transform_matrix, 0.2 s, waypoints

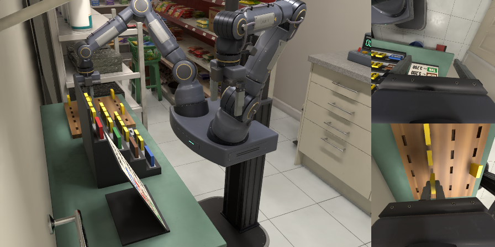R 461 -382 122, 0 0 -100, -99 11 0, 11. L 241 360 331, 0 0 -100, 0 100 0, 110. Base. Camera 788 1098 724, -44 -78 -45, -87 49 0
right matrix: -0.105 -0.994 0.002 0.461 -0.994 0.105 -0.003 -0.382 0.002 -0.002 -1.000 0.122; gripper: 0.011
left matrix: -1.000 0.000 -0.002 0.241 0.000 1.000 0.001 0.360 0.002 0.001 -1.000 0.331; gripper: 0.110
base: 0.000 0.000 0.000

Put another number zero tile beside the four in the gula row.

right matrix: -0.103 -0.995 -0.001 0.437 -0.995 0.103 -0.001 -0.348 0.001 0.001 -1.000 0.136; gripper: 0.000
left matrix: -1.000 0.000 -0.002 0.241 0.000 1.000 -0.001 0.360 0.002 -0.001 -1.000 0.331
